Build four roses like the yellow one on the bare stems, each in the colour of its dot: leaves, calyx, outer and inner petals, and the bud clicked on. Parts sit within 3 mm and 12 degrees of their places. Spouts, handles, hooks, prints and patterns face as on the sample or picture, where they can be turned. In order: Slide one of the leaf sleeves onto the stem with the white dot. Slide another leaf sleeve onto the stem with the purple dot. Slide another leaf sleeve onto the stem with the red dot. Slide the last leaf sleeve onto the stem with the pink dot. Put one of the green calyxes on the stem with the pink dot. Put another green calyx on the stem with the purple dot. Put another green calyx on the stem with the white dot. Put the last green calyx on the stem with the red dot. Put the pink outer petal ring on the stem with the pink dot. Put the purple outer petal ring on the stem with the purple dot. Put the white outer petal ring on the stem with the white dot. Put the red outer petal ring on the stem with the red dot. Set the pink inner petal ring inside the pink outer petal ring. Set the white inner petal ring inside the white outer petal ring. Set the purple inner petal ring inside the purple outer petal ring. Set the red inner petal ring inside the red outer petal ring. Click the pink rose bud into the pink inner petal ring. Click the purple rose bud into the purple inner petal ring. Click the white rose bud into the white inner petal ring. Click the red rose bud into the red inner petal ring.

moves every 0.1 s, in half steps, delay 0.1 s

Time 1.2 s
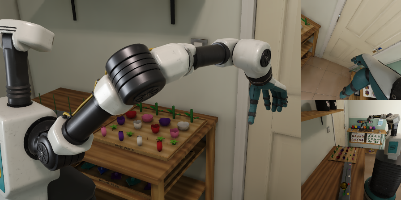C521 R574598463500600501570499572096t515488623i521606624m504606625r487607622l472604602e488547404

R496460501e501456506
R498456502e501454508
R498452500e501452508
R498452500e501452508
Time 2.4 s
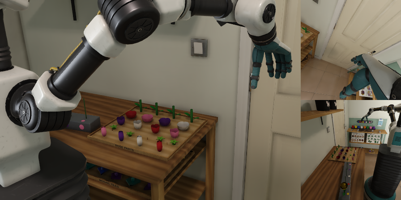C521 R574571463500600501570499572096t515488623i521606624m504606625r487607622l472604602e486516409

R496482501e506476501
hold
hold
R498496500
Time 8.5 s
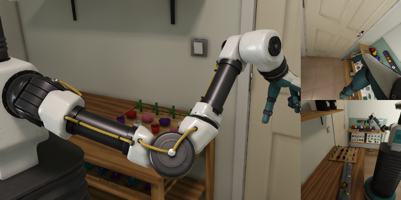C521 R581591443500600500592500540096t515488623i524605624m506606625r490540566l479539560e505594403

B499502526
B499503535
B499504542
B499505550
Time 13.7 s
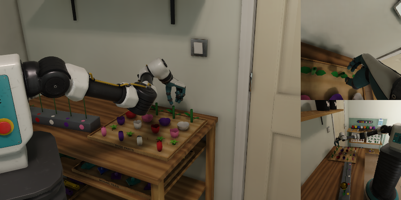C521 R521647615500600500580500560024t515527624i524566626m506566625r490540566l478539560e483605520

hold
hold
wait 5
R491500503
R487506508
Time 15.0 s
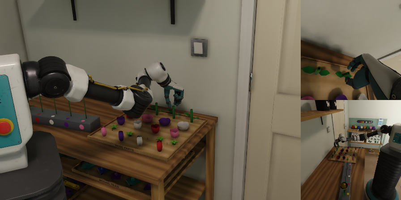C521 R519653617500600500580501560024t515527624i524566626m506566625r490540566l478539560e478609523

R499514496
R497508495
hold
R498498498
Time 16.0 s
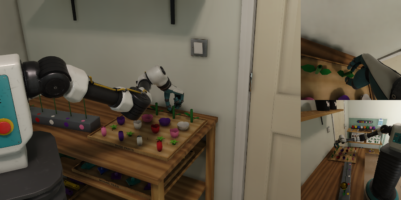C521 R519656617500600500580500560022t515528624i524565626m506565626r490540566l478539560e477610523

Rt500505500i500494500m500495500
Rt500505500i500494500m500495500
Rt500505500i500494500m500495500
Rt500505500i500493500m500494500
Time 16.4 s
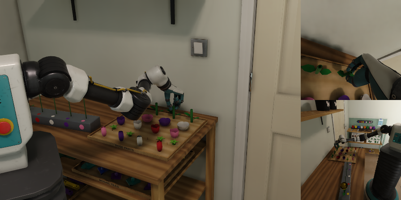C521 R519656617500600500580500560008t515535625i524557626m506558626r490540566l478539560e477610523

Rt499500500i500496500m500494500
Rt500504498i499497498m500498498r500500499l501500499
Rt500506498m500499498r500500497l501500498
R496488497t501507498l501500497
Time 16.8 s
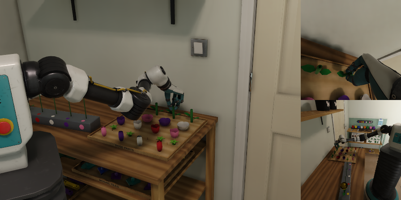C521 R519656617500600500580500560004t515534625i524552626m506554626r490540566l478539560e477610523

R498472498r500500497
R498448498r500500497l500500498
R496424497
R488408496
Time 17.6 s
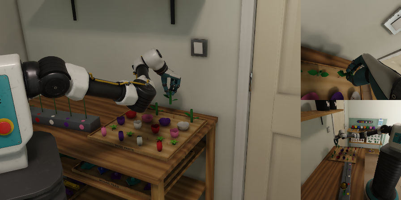C521 R514635617500600500580500560004t515537624i524554625m506556625r490541561l479540555e483603523

R388474504500498500500
R382476505500496500500
R382476505
R382478505498496502500
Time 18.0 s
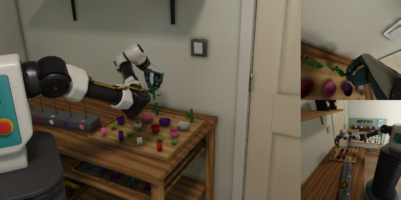C521 R493629618501600500579499562004t515537624i524554625m506556625r490541561l478540555e476609526

R380476504498496502500
R382476505500496500500
R380476504500496500500
R382476503500496500500
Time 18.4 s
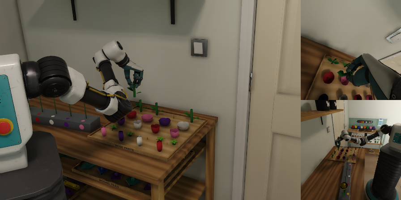C521 R467625620500600500577500564004t515537624i524554625m506556625r490541561l478540555e451620536

R382476503500496500500
R382476503500496500500
R384478503500496500500
R384478505500496500500
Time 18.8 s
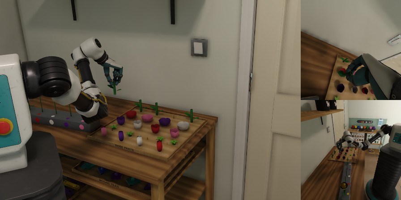C521 R446621621500600500575500566004t515537624i524554625m506556625r490541561l478540555e434622541

R384476505500496500500
R382476503500496500500
R382476503500496500500
R384478503500496500500
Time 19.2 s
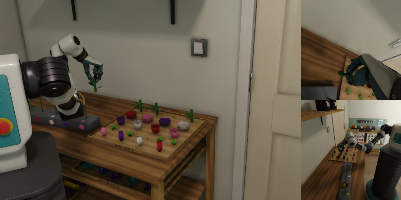C521 R419616622500600500573500568004t515537624i524554625m506556625r490541561l478540555e406617543

R382478505500496502500
R382482503500496502500
R382484503500496500500
R386486503
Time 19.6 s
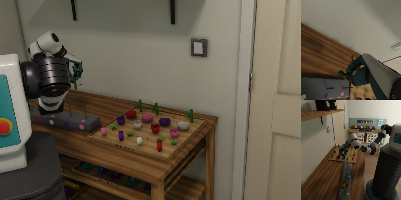C521 R398613623500600500572500570004t515537624i524554625m506556625r490541561l478540555e393612543

R396488503
R415496502502498502500
R435510499
R460520499
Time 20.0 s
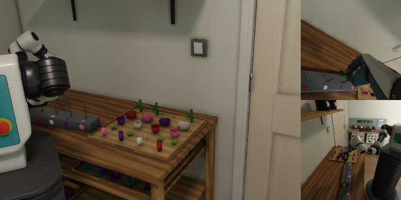C521 R376612624500600500571500571004t515537624i524554625m506556625r490541561l478540555e379603540

R478520498
R490514496
hold
hold
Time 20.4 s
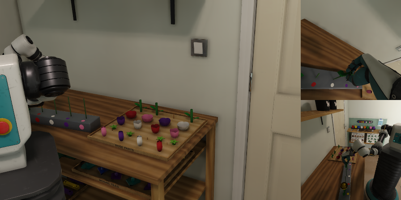C521 R372616624500600500570500571004t515537624i524554625m506556625r490541561l478540555e378604539

R500496498
hold
hold
hold
hold
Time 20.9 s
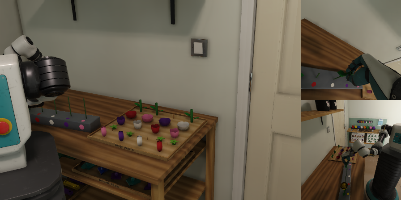C521 R372616624499600500570500571004t515537624i524554625m506556625r490541561l478540555e378604539

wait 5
R499498496
R499500494
R499504494
R499506494500500498500
R499506496
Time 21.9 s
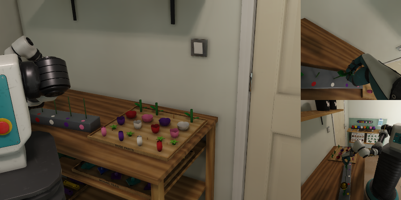C521 R372617624500600500570500571004t515537624i524554625m506556625r490541561l478540555e378605539

R498506498
R498508498
R498508498
R499508496
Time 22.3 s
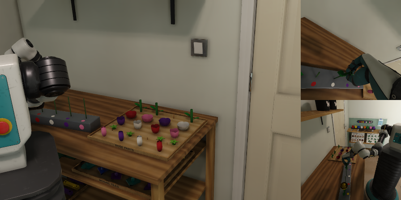C521 R372619624500600500570500571004t515537624i524554625m506556625r490541561l478540555e378606538

R499506496
R499506496
hold
hold
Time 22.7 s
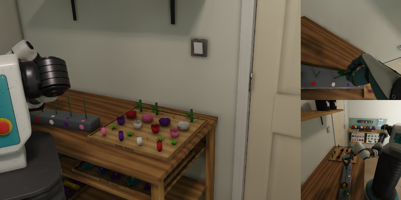C521 R372621624500600500570500571004t515537624i524554625m506556625r490541561l478540555e378607537

hold
R500510500
R500528502
R500550502
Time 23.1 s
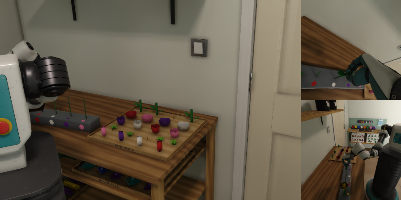C521 R372623624500600500570500571004t515537624i524554625m506556625r490541561l478540555e378607537

R498562500
R498570498
R498566498
R498556498
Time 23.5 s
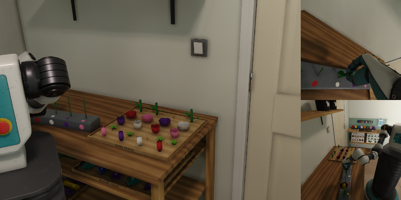C521 R372638625500600500570500571003t515537624i524554625m506556625r490541561l478540555e380613534

R498542498
R498528498
R499516496
R499506496
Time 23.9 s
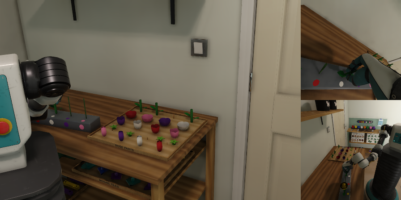C521 R372645625500600500570500571003t515537624i524554625m506556625r490541561l478540555e381615533

hold
hold
R498500498t501502499i500499500
R498502498t500499500i500499500m500499500
R498506498t500498500i500502500m500502500
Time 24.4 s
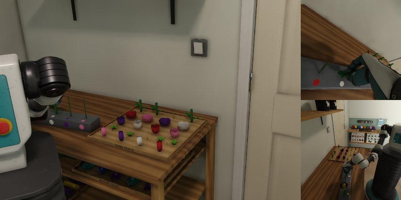C521 R372646625500600500570500571003t515537624i524555626m506556625r490541561l478540555e381616533

R498506498t500496500i500504500m500505500
R498504498t500490500i501512500m500511500r500500501l500500501
R500494498t500492500i500512500m500510500r500500502l500500502
R501478496i499508500m500506500
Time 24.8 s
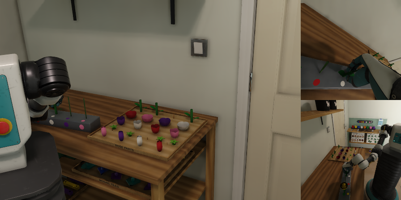C521 R371647625500600500570500571013t515532624i524559626m506561625r490541561l478540555e381616533

R501458496t500499500i499502500m500501500r500500502l500500502
R498432498r500500502
R498416498r500500502
R504416499r500500502l500499501
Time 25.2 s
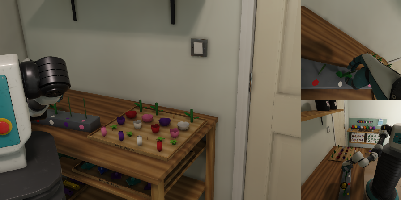C521 R372640625500600500570500571025t515527624i524567626m506567625r490541564l478540558e381614534

R514428498
R537450498500498500500
R561472500l501500501
R589490500498496500500l501500501
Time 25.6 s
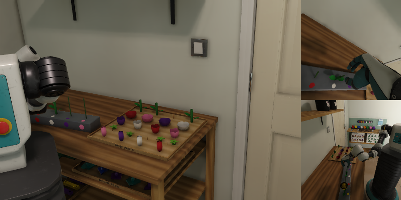C521 R376626625500600500570500572024t515527624i524566626m506567625r490541566l478539559e383611537

R605498501498496500500
R613502500500496500500
R611504502500494500500
R613508502500494498500
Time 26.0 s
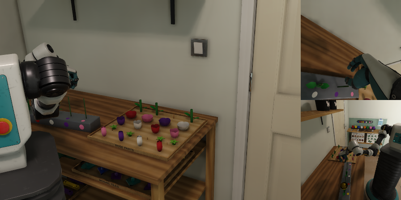C521 R395626626500600500568500573024t515527624i524566626m506567625r490541566l479539560e393617539

R613510502500494498500
R611514500500494500500
R611514500500494500500
R611514502500494500500
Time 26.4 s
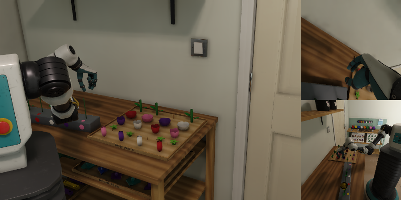C521 R421629627500600499564501577024t515527624i524566626m506567625r490541566l479539560e416623540

R611512502502494500500
R611514502502494500500
R611514500500494500500
R613514500500494498500
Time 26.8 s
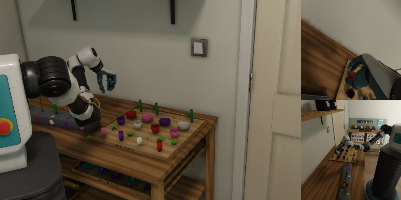C521 R441633628500600500561500579024t515527624i524566626m506567625r490541566l479539560e432624539

R613514500500494498500
R611514502500494500500
R609514502502494500500
R611514502502494500500
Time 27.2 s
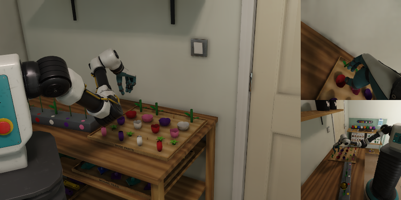C521 R464636629500600499558501582024t515527624i524566626m506567625r490541566l479539560e453621535

R609514502
R605512501500496500500
R595514499
R573522500502498498500
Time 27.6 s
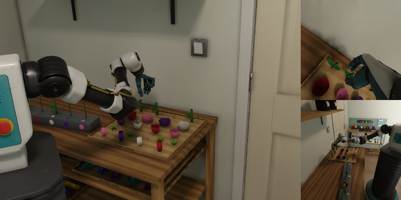C521 R487640630500600499555501584024t515527624i524566626m506567625r490541566l479539560e467614531

R549528500502498498500
R525526498
R509518497
R501510496
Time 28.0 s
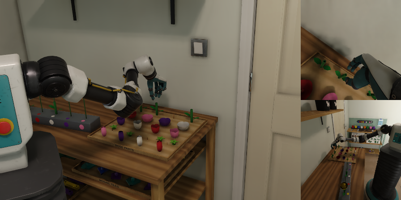C521 R498646630500600500553500584024t515527624i524566626m506567625r490541566l479539560e470611531

hold
hold
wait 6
R496510497
R496522497
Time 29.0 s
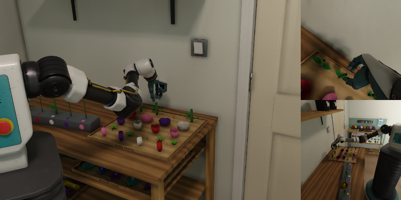C521 R499648630500600500554500584024t515527624i524566626m506567625r490541566l479539560e470612530

R496532497
R498528498
R499522496
R499512496
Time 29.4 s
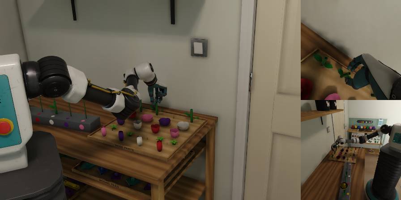C521 R498654630500600500554500584024t515527624i524566626m506567625r490541566l479539560e468614530

hold
R498498498
hold
hold
hold
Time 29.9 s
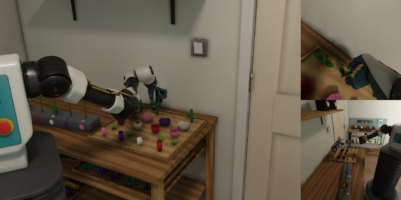C521 R498656630500600500554500584024t515527624i524566626m506567625r490541566l479539560e467614530

Rt500505500i500494500m500495500
hold
Ri500494500m500495500
Rt500504500i500494500m500495500
Rt500504500i500494500m500495500
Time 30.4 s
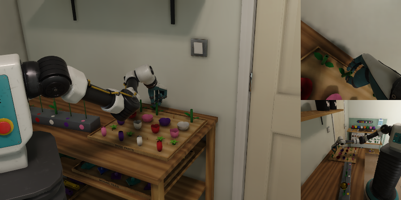C521 R498656630500600500554500584013t515532624i524559626m506561626r490541566l479539560e467614530

Rt500504500i500494500m500495500
Rt500504500i500493500m500494500
Rt499500500m500497500
Rt500504498i499497498m500498498r500500499l500500499
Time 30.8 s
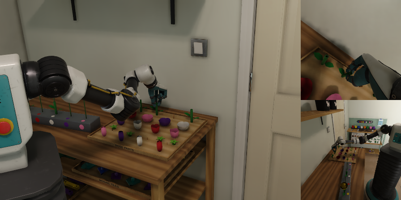C521 R499656630500600500554500584005t516535625i524554627m506556626r490541566l479539560e467614530

Rt500505498i499499498r500500497l500500498
R498488498t501508498i499499499m500496498l500500497
R498474498i500498500m500496499r500500497
R498450498t500506499r500500498l500500498
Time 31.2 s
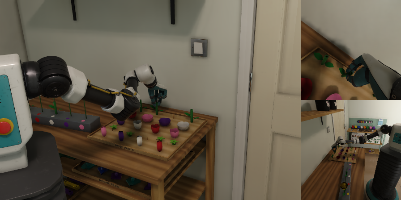C521 R499655630500600500554500584004t516536624i524553626m506556625r490541563l479540557e467614530

R497426495
R491410494
R481408493500498500500
R457422491
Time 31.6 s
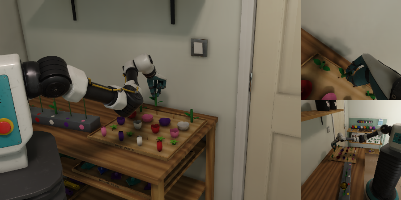C521 R498641630500600500554500584003t516536625i524552626m506556626r490541562l478540556e470611531

R431442489500498500500
R407458487500496502500
R393466484
R389468484498496500500
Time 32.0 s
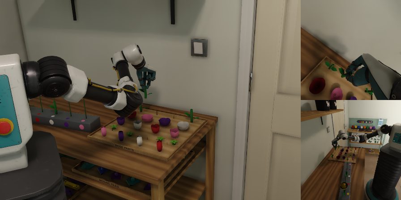C521 R480629628500600500551500586003t516536625i524552626m506556626r490541562l478540556e468612531

R387468483498496500500
R387468483500494500500
R385468483500494500500
R388470481500494500500
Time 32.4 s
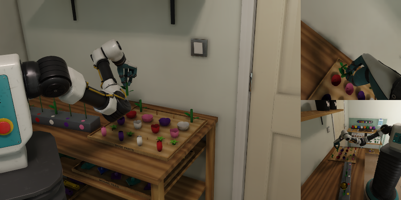C521 R460624625500600500549499587003t516536625i524552626m506556626r490541562l478540556e459617534

R387468483500494502500
R388468481
R388468481498496500500
R385468483498494500500
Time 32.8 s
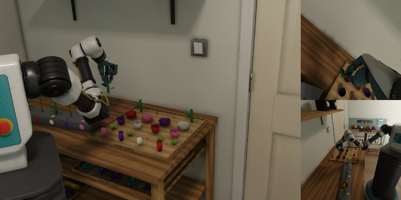C521 R438619622500600500546500589003t516536625i524552626m506556626r490541562l478540556e439622539

R387470483500494500500
R385472483500496500500
R386478481500496500500
R389482482500496500500
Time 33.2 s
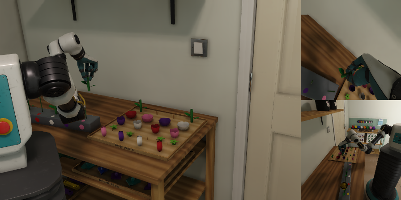C521 R415613619500600500543500590003t516536625i524552626m506556626r490541562l478540556e415622541

R397488483500496500500
R417496486
R437510490
R461518493
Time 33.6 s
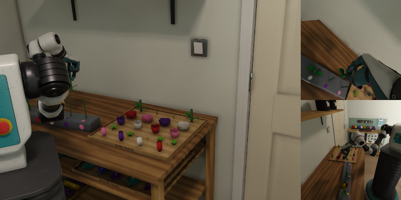C521 R396612616500600500541500591003t516536625i524552626m506556626r490541562l478540556e396619538

R481520495
R494514497
R498506498
hold
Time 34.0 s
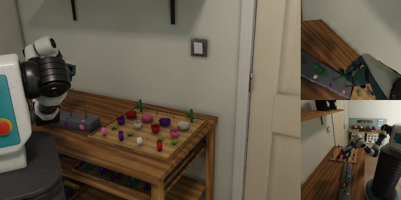C521 R392616616500600500541500591003t516536625i524552626m506556626r490541562l478540556e392621535

hold
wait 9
R499498496
R498500498
R498504498
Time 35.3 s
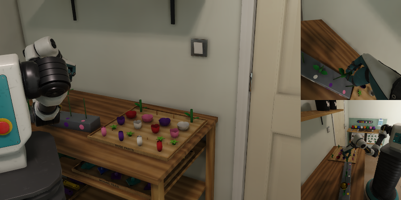C521 R392616616500600500541500591003t516536625i524552626m506556626r490541562l478540556e392621535

R498506498
R498506498
R498506498
R498506498
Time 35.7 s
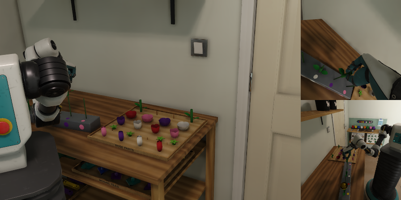C521 R392618616500600500541500591003t516536625i524552626m506556626r490541562l478540556e392622534

R499508496
R499508496
R499506496
R498502498
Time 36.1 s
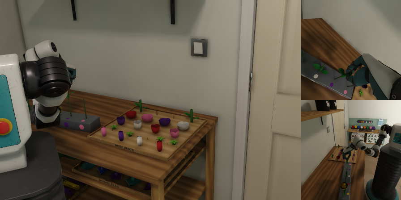C521 R392621616500600500541500591003t516536625i524552626m506556626r490541562l478540556e392623533

R498500498
hold
hold
hold
R498510498
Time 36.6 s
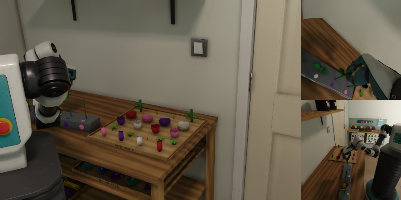C521 R392621616500600500541500591003t516536625i524552626m506556626r490541562l478540556e393623533

R498528498
R498552498
R498564498
R498570498
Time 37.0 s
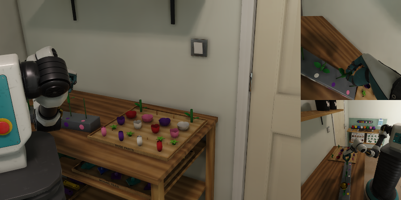C521 R392630616500600500541500591003t516536625i524552626m506556626r490541562l478540556e394628529

R498568498
R498556498
R499544496
R499530496
